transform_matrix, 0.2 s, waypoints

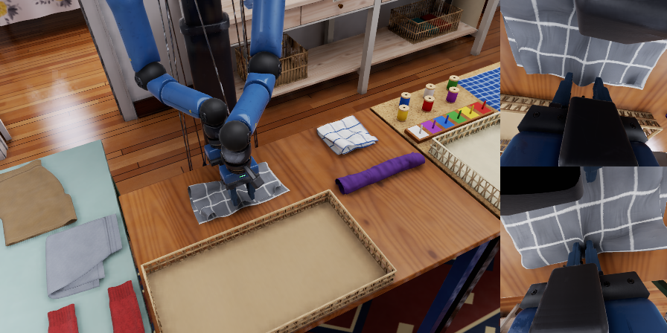R 403 -10 17, 22 6 -97, 24 -97 -1, 12. L 507 16 40, 0 0 -100, -23 97 0, 41. Base. Camera 1243 -29 872, -71 7 -70, 17 98 -7
right matrix: 0.946 0.239 0.220 0.403 0.231 -0.971 0.061 -0.010 0.228 -0.007 -0.974 0.017; gripper: 0.012
left matrix: -0.972 -0.234 0.002 0.507 -0.234 0.972 -0.004 0.016 -0.001 -0.004 -1.000 0.040; gripper: 0.041
base: 0.000 0.000 0.000

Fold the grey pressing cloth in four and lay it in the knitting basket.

right matrix: 0.946 0.238 0.219 0.402 0.232 -0.971 0.056 -0.012 0.226 -0.002 -0.974 0.010; gripper: 0.011
left matrix: -0.972 -0.234 0.001 0.508 -0.234 0.972 -0.004 0.016 0.000 -0.004 -1.000 0.039
base: 0.000 0.000 -0.001
